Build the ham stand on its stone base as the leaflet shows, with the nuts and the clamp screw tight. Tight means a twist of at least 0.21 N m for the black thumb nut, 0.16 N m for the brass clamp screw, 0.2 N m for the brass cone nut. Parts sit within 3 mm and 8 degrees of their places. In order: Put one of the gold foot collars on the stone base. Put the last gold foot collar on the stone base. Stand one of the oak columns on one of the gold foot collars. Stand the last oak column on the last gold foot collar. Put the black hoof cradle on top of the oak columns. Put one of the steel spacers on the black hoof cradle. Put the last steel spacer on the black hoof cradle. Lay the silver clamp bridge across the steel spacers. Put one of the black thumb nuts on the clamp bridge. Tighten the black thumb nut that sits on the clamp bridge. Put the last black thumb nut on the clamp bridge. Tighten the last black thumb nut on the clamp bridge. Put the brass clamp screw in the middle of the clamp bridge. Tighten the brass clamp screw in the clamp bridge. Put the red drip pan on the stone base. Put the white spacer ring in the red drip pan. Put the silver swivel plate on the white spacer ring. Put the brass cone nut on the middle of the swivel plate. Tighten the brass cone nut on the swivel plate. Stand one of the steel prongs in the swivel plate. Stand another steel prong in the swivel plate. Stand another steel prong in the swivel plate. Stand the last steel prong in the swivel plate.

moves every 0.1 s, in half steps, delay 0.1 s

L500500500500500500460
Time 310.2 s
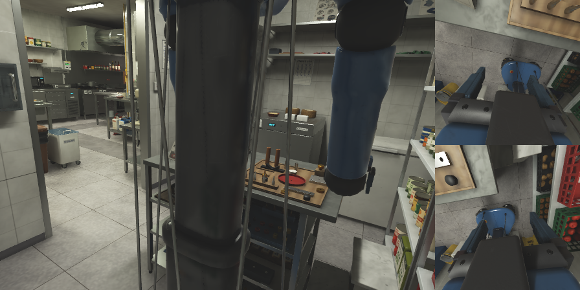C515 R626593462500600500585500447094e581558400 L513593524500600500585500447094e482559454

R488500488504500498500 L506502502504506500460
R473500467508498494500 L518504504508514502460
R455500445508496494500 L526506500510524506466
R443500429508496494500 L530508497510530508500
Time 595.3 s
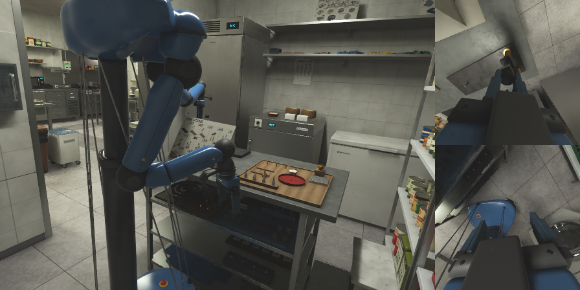C515 R514618466514599505544499410094e433577434 L471573704500600501476499597028e451533629

L502500498500612502500
L502500498500610500500
L502500498500610500500
L502500498500612500500
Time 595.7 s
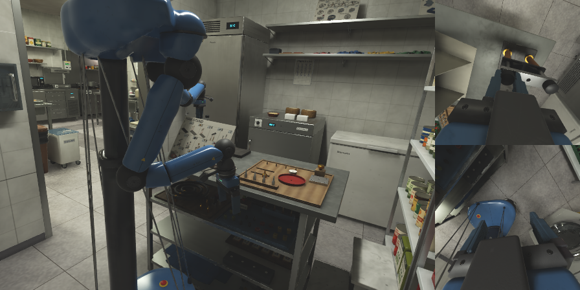C515 R514619466514599505544499410094e433577434 L471573704500600501556499583028e451533629

L502500498500612502500
L502500498500610502500
L502500498500612502500
L502500498498612502500
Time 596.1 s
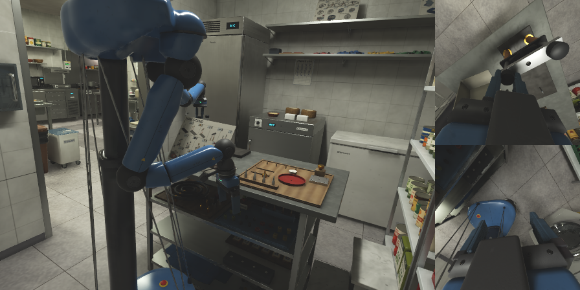C515 R514619465514599505544499410094e433577434 L471573704500600501599500514028e451533628

L502500498500610502500
L502500498500610502500
L500500498500610502500
L500500498500612502500
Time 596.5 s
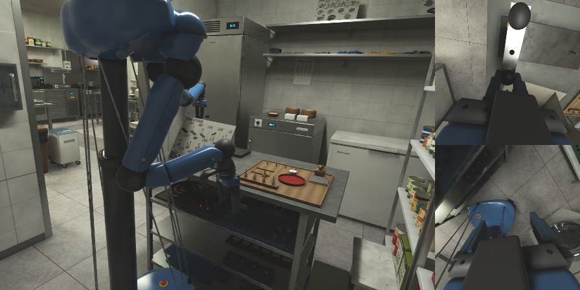C515 R514618465514599505544499410094e433577434 L471573704500600500577500436028e451533629

L502500498500610502500
L502500498502610502500
L502500498502610502500
L500500498500612500500
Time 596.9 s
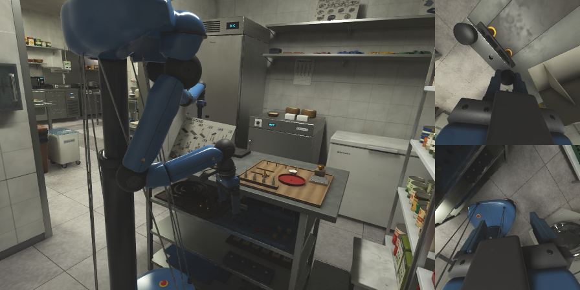C515 R514619466514599505544499410094e433577434 L471574704500600500504500400028e451532629

L500500498500612500500
L500500498500610500500
L502500498500610500500
L502500498500610500500
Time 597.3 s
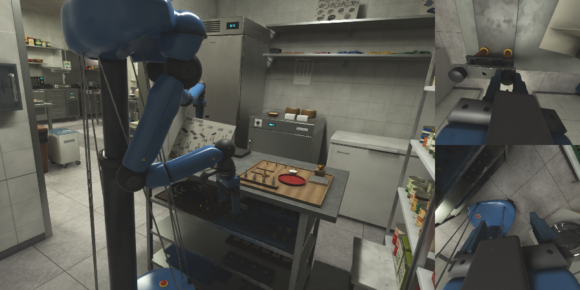C515 R514619465514599505544499410094e433577434 L471574704500600500428500430028e451533629

L502500498500610502500
L500500498500602502500
L500500498500564500500
hold
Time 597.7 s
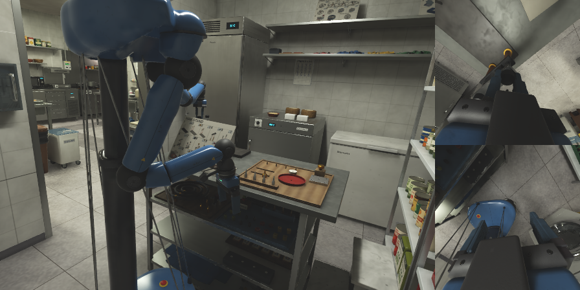C515 R514619465514599505544499410094e433577434 L471574704500600500400500500028e451533629

hold
hold
L502500498500500500510
hold
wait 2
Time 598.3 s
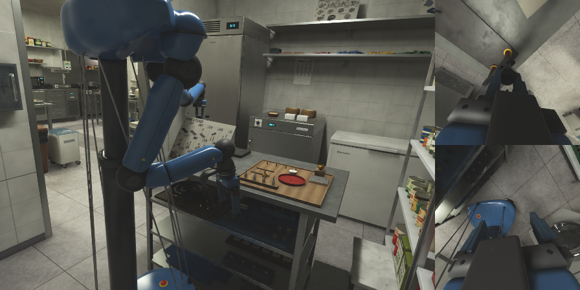C515 R514619466514599505544499410094e433577434 L471574704500600500400500504028e451533629

hold
hold
L498500502500476500500
L498500502500436500500
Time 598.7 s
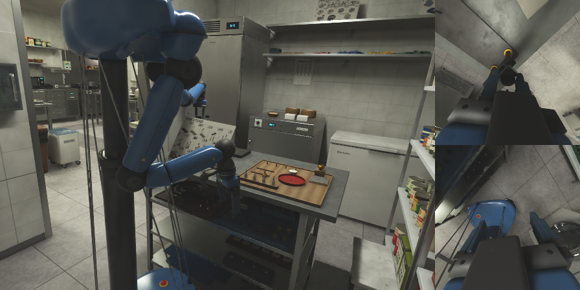C515 R514619465514599505544499410094e433577434 L472574704500600500400500504038e452533628

L500498500500408500500
L500498498500398500500
L500500498500398500500
L500500500500398500500
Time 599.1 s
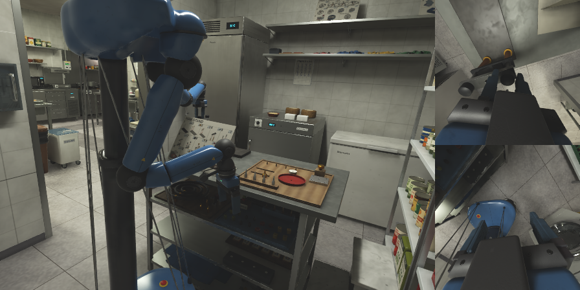C515 R514619465514599505544499410094e433577434 L471574704500600500416500445038e452533629

L500500500500398500500
L500498500500398500500
L500498500500398500500
L500500500500400498500
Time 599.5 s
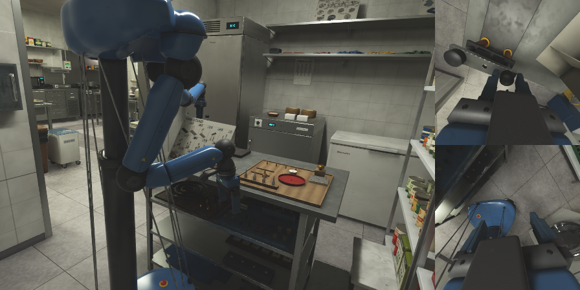C515 R514619465514599505544499410094e433577434 L471574704500600500479500402038e452533629

L500500500500400498500
L498498500500398500500
L500498500500398500500
L500500500500398500500
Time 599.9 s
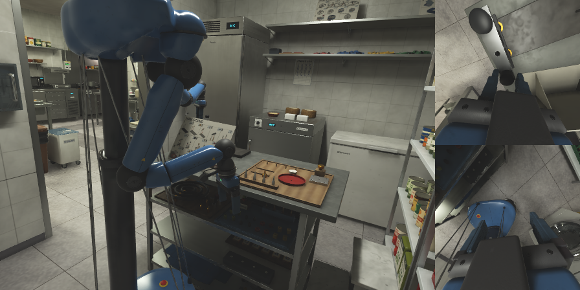C515 R514619465514599505544499410094e433577434 L471574704500600500553500415038e451533629

L500500500500398500500
L500500498500398500500
L500498498500398498500
L500498500500398498500
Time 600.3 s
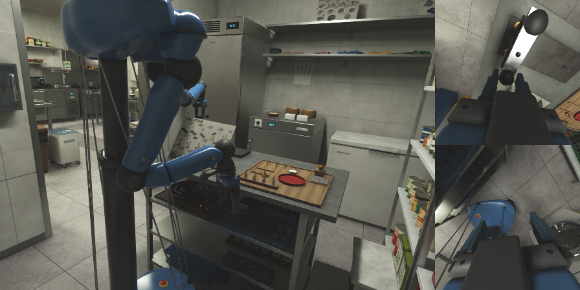C515 R514619465514599505544499410094e433577434 L471574704500600500597501477038e452533629

L498500500500398500500
L500500500500400500500
L500500500500400500500
L500500500500398500500
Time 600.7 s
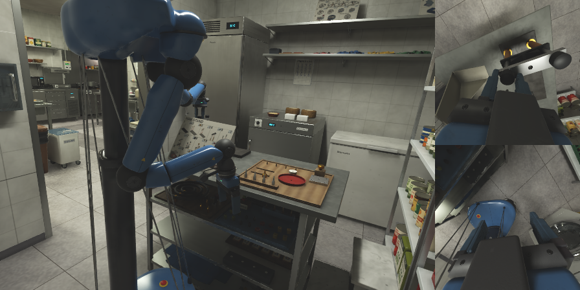C515 R514619465514599505544499410094e433577434 L471574704500600500586500551038e452533629

L500498500502398498500
L500498500502398498500
L500500498500422500500
L500500500500462500500
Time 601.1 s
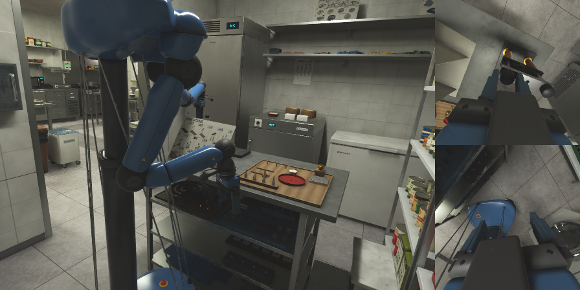C515 R514619465514599505544499410094e433577434 L471574704500600501525499597038e451533628

L500500500
hold
hold
L500498500500502500461
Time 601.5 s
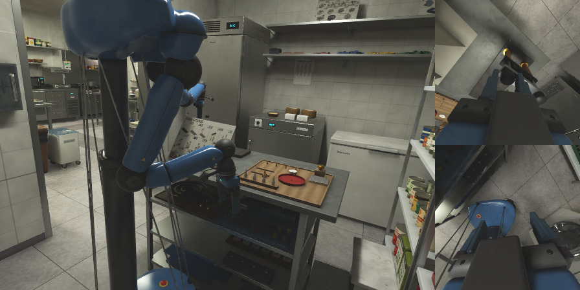C515 R514619465514599505544499410094e433577434 L472574704500600501508499600038e452533628

hold
hold
hold
hold
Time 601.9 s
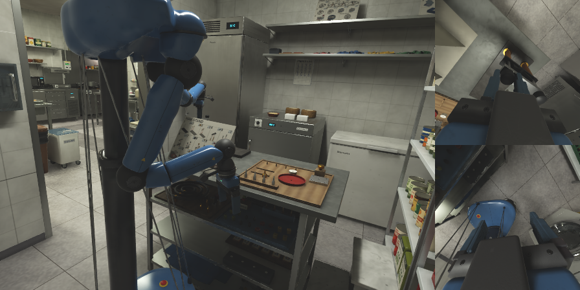C515 R514619465514599505544499410094e433577434 L472574704500600501509499600029e452533628

hold
L500500498500522500500
L500500498498564500500
L500500498498592502500
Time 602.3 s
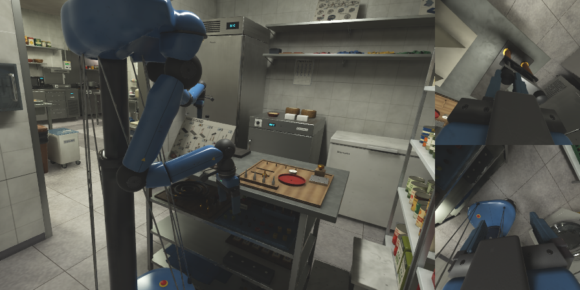C515 R514619465514599505544499410094e433577434 L472574704500600501516499599029e451533628

L500500500500600502500
L500500500500602502500
L500500500500602502500
L500500500500602502500
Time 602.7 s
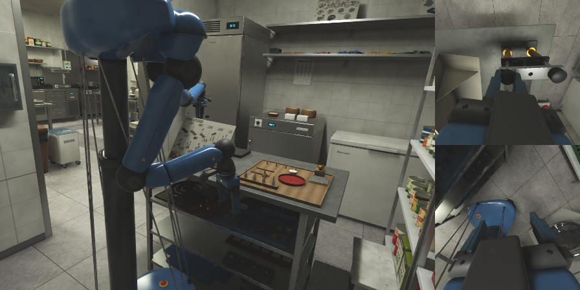C515 R514619465514599506544499410094e433577434 L471574704500600501578499563029e451533628

L500500500500602502500
L500500500500602502500
L500500500500602502500
L502500500500602502500
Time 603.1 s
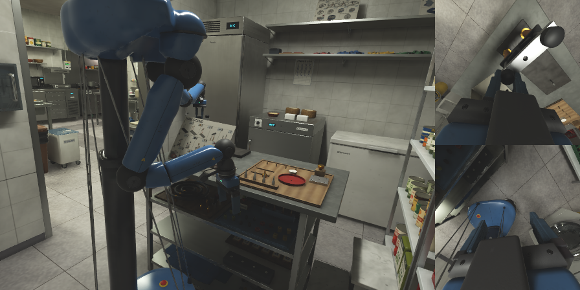C515 R514619465514599505544499410094e433577434 L471574704501600501600499490029e451533628

L502500500500602502500
L502500500502602502500
L502500500502602502500
L502500500502602502500
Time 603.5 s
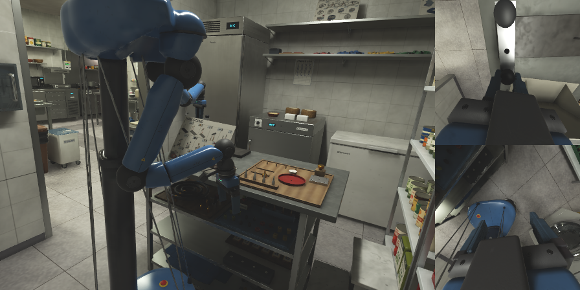C515 R514618465514599505544499410094e433577434 L471574704501600500564500423029e451533629

L502500500502602502500
L502500500502602502500
L504500498502602502500
L504500498502602500500
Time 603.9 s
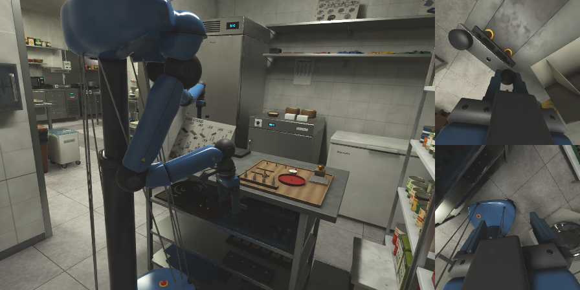C515 R514619466514599505544499410094e433577434 L471574704500600500492500400029e451532629

L504500498500602500500
L502500498500604500500
L502500498500604500500
L500500500500606500500
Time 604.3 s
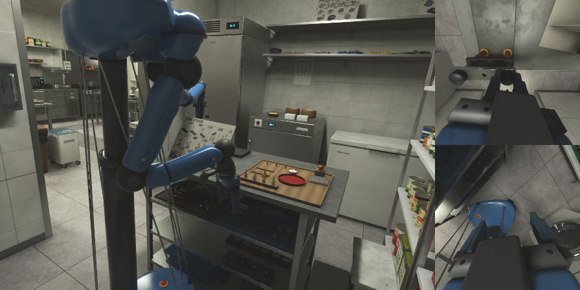C515 R514619465514599505544499410094e433577434 L471574704500600500425500433030e452533629

L500500500500606500500
L500500500500582500500
L502500500500542500500
hold
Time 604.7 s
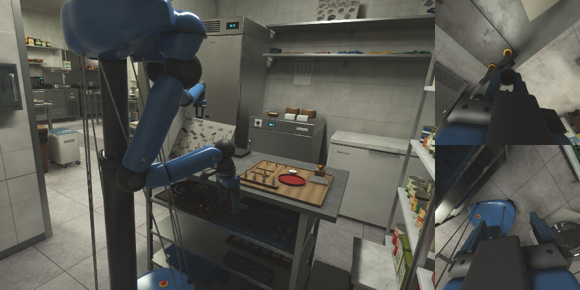C515 R514619465514599505544499410094e433577434 L471574704500600500400500498029e451533629

hold
L502500500502502500510
L502500500500502500509
L502500500500502500500
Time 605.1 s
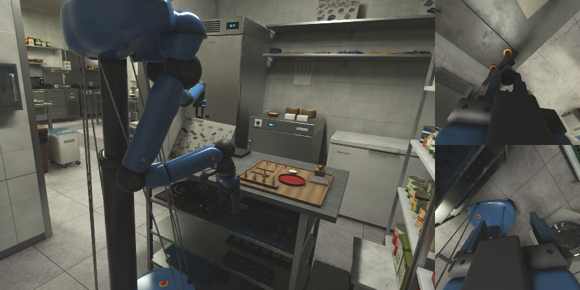C515 R514619465514599505544499410094e433577434 L471574704500600501400500503029e451533628

hold
L500500500
hold
hold
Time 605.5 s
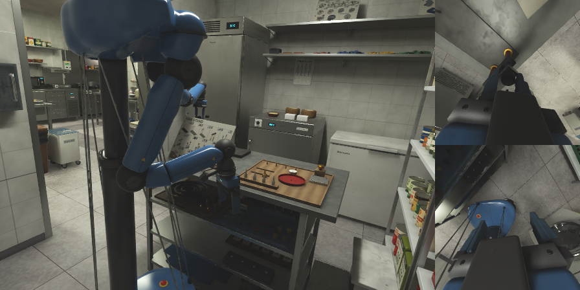C515 R514619465514599505544499410094e433577434 L472574704500600501400500504038e452533628

hold
hold
L500480500500500500512
L500460500
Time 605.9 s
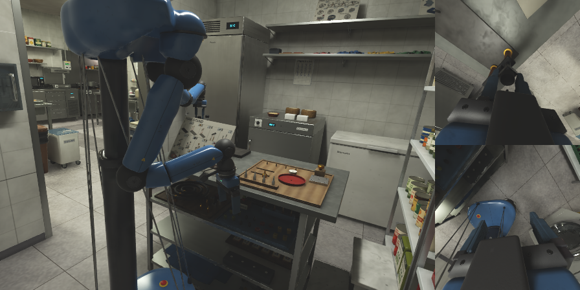C515 R514619465514599505544499410094e433577434 L471574704500600500400500504038e452533629

L500454500
L500460498
L500476498
hold
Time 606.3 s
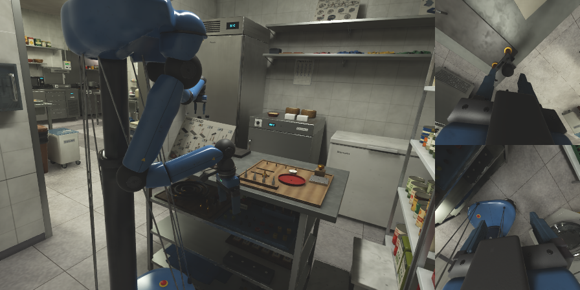C515 R514619465514599505544499410094e433577434 L471565704500600501400500504050e452530630

hold
hold
hold
B502497498
B507489493
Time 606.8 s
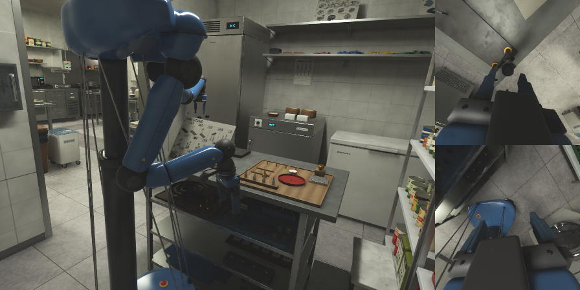C515 R514619465514599505544499410094e433577434 L472565704500600501400500504050e452529630

B514477485
L508496494 B520466478
B526457473
B529451469
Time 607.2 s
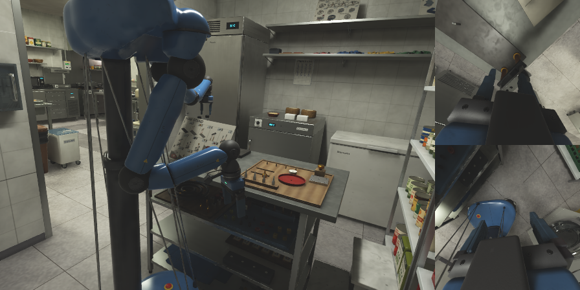C515 R520618456515599504540498408094e439577427 L487565697501600500400501508050e466529623

B530448467
B529450468
B527454470
B523461474
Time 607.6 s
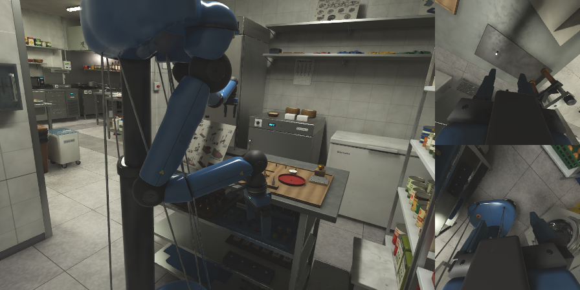C515 R538619430514599504531499405094e453577410 L529564673500600501402500518050e499529602

B518471480
B512482488
B505493495
B504497497
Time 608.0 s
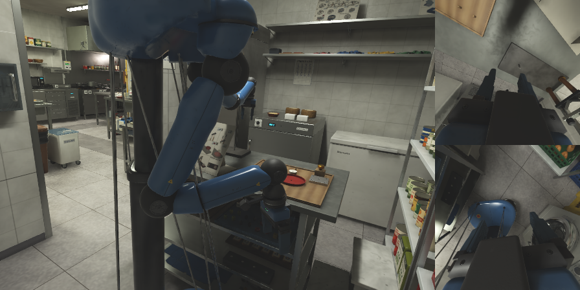C515 R547619414514599503525500403094e460577400 L553564656499600501403499524050e518529588

B509494494
B517489489
B523485485
B529480482
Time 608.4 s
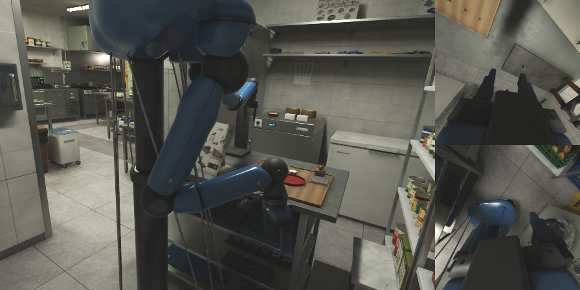C515 R548618412515599502523498403094e464577398 L558565655501600500403501526050e525529585

B533477479
B535476477
B536475477
B537475476
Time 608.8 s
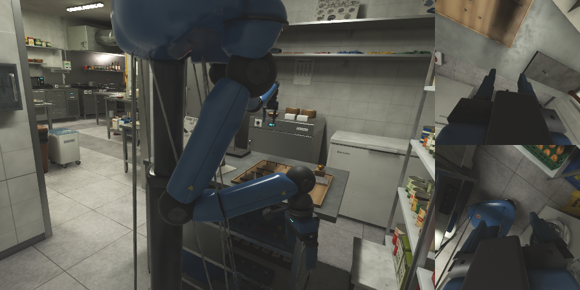C515 R562619399514599502517499401094e475577391 L589564640500600501405500532050e548529574

B535476477
B534477478
B531478480
B526482482
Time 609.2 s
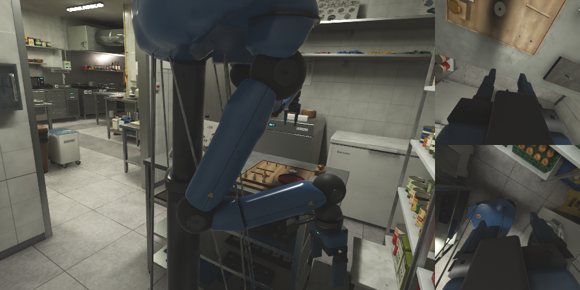C515 R575619385515599500510499400094e488577383 L618565623500600501408500538050e574529560

B520486486
B515490490
B508494495
hold
